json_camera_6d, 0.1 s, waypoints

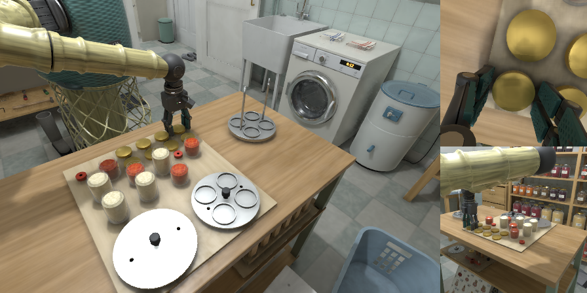R -162 -77 905, -3 76 65, -77 39 -49, 61. Base. Camera 565, 3 -76 -65
{"arm": {"position": [-0.162, -0.077, 0.905], "rotation": [0.632, 0.523, -0.573, -0.774, 0.395, -0.494], "gripper": 0.061}, "base": [0.000, 0.000, 0.000]}

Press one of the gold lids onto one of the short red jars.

{"arm": {"position": [-0.162, -0.078, 0.904], "rotation": [0.632, 0.522, -0.573, -0.775, 0.395, -0.494], "gripper": 0.061}, "base": [0.000, 0.000, 0.001]}
